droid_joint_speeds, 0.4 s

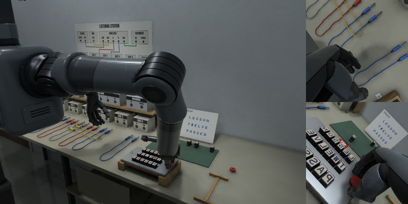R joints 44 94 -98 113 -16 -10 101, 451 -326 71, 0 1 -100, 94 35 0, 30, tips 16 23 124, 26 70 125, 6 70 125, -13 41 66. L joints 14 25 -32 128 39 -114 152, 443 70 176, 9 -71 -70, 8 -70 71, 46, tips 17 -16 124, 26 -79 125, 6 -78 124, -15 -79 121. Torso joints 726. Base. Camera -225 -776 607, 75 59 -31, 61 -79 -1

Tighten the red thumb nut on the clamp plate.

[0.00, 0.00, 0.00, 0.00, 0.00, 0.00, 0.00, 0.94, -0.002, 0.010, 0.001, -0.001, -0.015, 0.000, 0.000, -0.015, 0.000, 0.000, 0.000, 0.000, 0.00, 0.00, 0.00, -0.01, 0.00, 0.00, 0.00, 0.51, 0.000, 0.000, 0.000, 0.000, 0.000, 0.000, 0.000, 0.000, 0.000, 0.000, 0.000, 0.000, 0.000, 0.000, 0.000, 0.000]
